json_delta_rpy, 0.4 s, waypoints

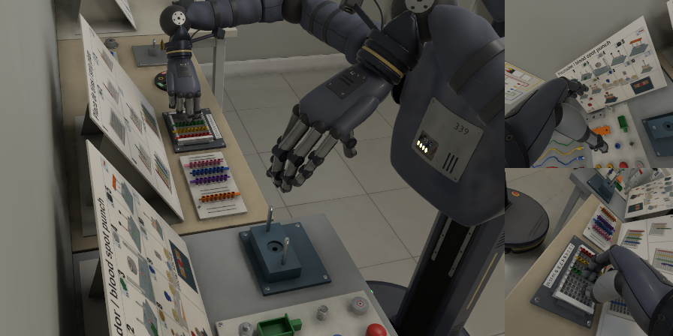R 400 -500 37, -1 -4 -100, 21 98 -4, 10, tips 15 32 125, 23 57 124, 6 58 124, -10 40 66, -22 39 59. L 492 85 336, 0 0 -100, -100 0 0, 96, tips 15 12 123, 21 -106 124, 4 -106 125, -13 -107 122, -28 -104 102. Camera 858 502 742, -43 -66 -61, -87 49 8

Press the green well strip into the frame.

{"right": {"position": {"x": 1.0, "y": -3.4, "z": -10.0}, "rotation": {"roll": -0.4, "pitch": 0.4, "yaw": 0.0}, "grip": 0.17, "thumb": {"thumb_x": 0.0, "thumb_y": 0.2, "thumb_z": 0.0}, "index": {"index_x": 1.1, "index_y": 7.8, "index_z": 3.2}, "middle": {"middle_x": 0.0, "middle_y": 4.2, "middle_z": 1.5}, "ring": {"ring_x": -0.1, "ring_y": -0.2, "ring_z": -0.3}, "little": {"little_x": 0.8, "little_y": -0.2, "little_z": 0.0}}, "left": {"position": {"x": 2.4, "y": -2.8, "z": -0.7}, "rotation": {"roll": 0.1, "pitch": 0.1, "yaw": 0.0}}}
